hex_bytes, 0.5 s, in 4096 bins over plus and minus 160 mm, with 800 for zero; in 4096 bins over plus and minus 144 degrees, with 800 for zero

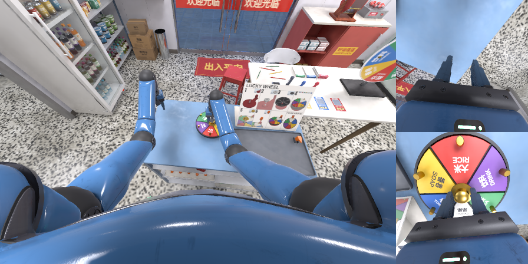R 94 730 506, 0 100 0, -100 0 1, 39. L -244 645 547, 0 100 0, -97 0 -26, 44. Base. Camera 809, 0 87 50, 100 0 0

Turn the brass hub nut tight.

7FB8007FB80080080CFFF800800800800800800873800800800
